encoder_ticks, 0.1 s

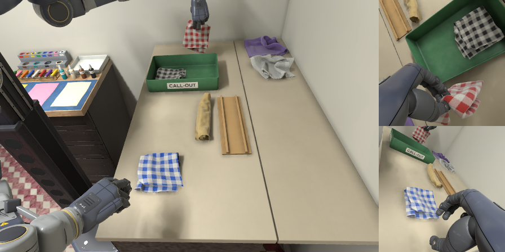R joints 87 36 -48 87 -91 106 111, 377 -359 123, 11 34 -93, 52 78 35, 38, tips 15 20 124, 24 73 126, 7 73 125, -10 40 66, -21 39 60. L joints 45 90 -77 29 84 -96 -98, 561 513 202, -5 53 -85, -12 84 53, 0, tips 14 -37 125, 23 -52 125, 6 -52 124, -10 -43 56, -22 -42 51. Torso joints 707. Base. Camera 602 -631 641, -8 71 -70, 100 4 -7
3042,2462,1500,3040,1012,3249,3311,38,15,20,124,24,73,126,7,73,125,-10,40,66,-21,39,60,2558,3078,1172,2376,3003,953,928,0,14,-37,125,23,-52,125,6,-52,124,-10,-43,56,-22,-42,51,707,0,0,2048

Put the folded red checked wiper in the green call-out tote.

3042,2462,1500,3040,1012,3249,3311,38,15,20,124,24,73,126,6,74,125,-10,40,66,-21,39,60,2556,3065,1172,2376,2997,962,932,0,17,-57,117,21,-44,122,5,-44,121,-10,-43,55,-22,-42,51,707,0,0,2048
